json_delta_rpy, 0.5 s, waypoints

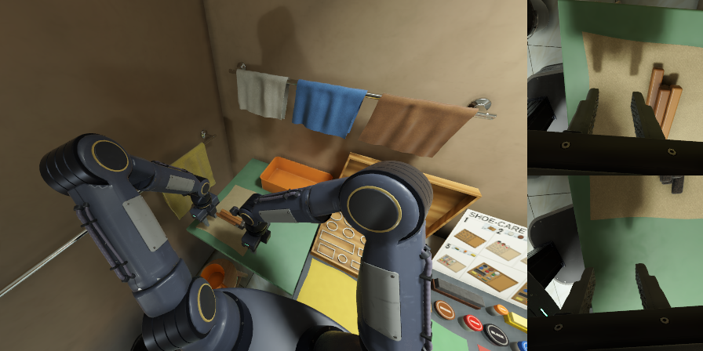R 311 115 103, 0 0 -100, 97 -23 0, 45. L 383 351 55, 0 0 -100, 96 -26 0, 36. Base. Head 15 45. Camera 51 23 735, 68 18 -71, 26 -97 0

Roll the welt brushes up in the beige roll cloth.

{"right": {"position": {"x": 21.9, "y": 100.2, "z": -78.9}, "rotation": {"roll": -0.1, "pitch": -0.2, "yaw": -1.6}, "grip": 0.35}, "left": {"position": {"x": -10.6, "y": 9.7, "z": -30.9}, "rotation": {"roll": 0.0, "pitch": 0.1, "yaw": 0.0}}, "base": {"forward": -0.1, "left": -0.2, "turn_left": 0.0}, "head": {"pan": 0.2, "tilt": 0.0}}
